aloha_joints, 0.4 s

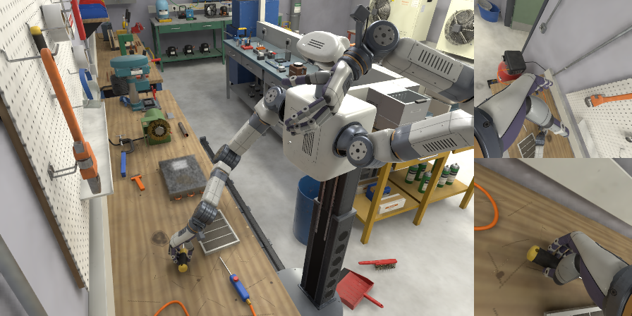R joints 35 19 -60 80 4 -70 84, 596 -89 889, 5 13 -99, 91 -41 -1, 24, tips 17 23 124, 27 63 125, 4 62 124, -12 62 122, -27 61 109. L joints 20 128 36 118 -65 70 -35, 406 244 1624, 71 -61 -36, -45 -78 43, 96, tips 15 12 123, 21 -106 124, 4 -106 125, -13 -107 122, -28 -104 102. Torso joints 884. Base. Camera 811 735 1891, -41 -73 -55, -87 50 -1
[0.358, 2.230, 0.623, 2.058, -1.141, 1.226, -0.619, 1.00, 0.015, 0.012, 0.123, 0.021, -0.106, 0.124, 0.004, -0.106, 0.125, -0.013, -0.107, 0.122, -0.028, -0.104, 0.102, 0.614, 0.326, -1.052, 1.393, 0.074, -1.225, 1.467, 0.25, 0.017, 0.023, 0.124, 0.027, 0.063, 0.125, 0.004, 0.062, 0.124, -0.012, 0.062, 0.122, -0.027, 0.061, 0.109, 0.884, 0.000, 0.000, 0.000]

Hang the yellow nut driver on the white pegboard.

[0.357, 2.231, 0.623, 2.056, -1.141, 1.226, -0.620, 1.00, 0.015, 0.012, 0.123, 0.021, -0.106, 0.124, 0.004, -0.106, 0.125, -0.013, -0.107, 0.122, -0.028, -0.104, 0.102, 0.663, 0.406, -0.998, 1.637, 0.145, -1.437, 1.441, 0.07, 0.020, 0.068, 0.105, 0.020, 0.039, 0.115, 0.004, 0.052, 0.121, -0.012, 0.055, 0.119, -0.027, 0.059, 0.108, 0.883, 0.000, 0.000, 0.000]
